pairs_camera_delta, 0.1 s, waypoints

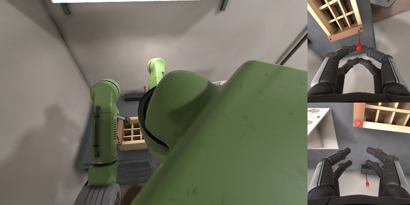R 13 -17 809, 0 65 76, -97 17 -15, 38, tips 18 -27 147, 18 27 147, -18 26 147, -18 -26 146. L -211 117 586, -24 59 77, -25 73 -63, 9, tips 18 13 146, 18 -12 146, -18 -3 145, -18 7 145. Base. Head -64 49. Camera 803, 0 -65 -76

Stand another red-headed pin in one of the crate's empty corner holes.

R: position x=+0 y=+0 z=+0 grip=+1 thumb thumb_x=+0 thumb_y=+1 thumb_z=+0 index index_x=+0 index_y=+0 index_z=+0 middle middle_x=+0 middle_y=+0 middle_z=+0 ring ring_x=+0 ring_y=+0 ring_z=+0 | L: position x=+0 y=+8 z=-2 grip=-9 thumb thumb_x=+0 thumb_y=-17 thumb_z=-8 index index_x=+0 index_y=+23 index_z=-11 middle middle_x=+0 middle_y=+24 middle_z=-14 ring ring_x=+0 ring_y=-23 ring_z=-13 | head pan=+1.0 tilt=-0.1
